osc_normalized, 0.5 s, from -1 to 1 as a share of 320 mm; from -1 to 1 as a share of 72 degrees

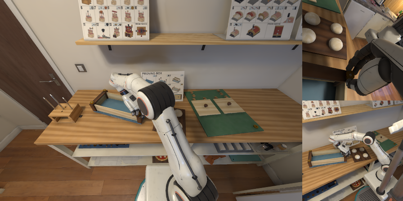R 512 252 1006, 0 -1 -100, -60 -80 1, 18, tips 16 47 176, 34 85 177, 10 86 178, -14 61 80, -31 59 72. Base. Head 0 44. Camera 23 158 1615, 72 0 -69, 0 -100 0

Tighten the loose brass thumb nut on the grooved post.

[0.001, 0.000, -0.001, 0.003, -0.002, -0.345, 0.97, 0.004, 0.000, 0.002, 0.000, 0.000, 0.000, 0.000, 0.000, 0.000, 0.000, 0.000, 0.000, 0.000, 0.000, 0.000, 0.000, 0.000, 0.000, 0.000, 0.000]
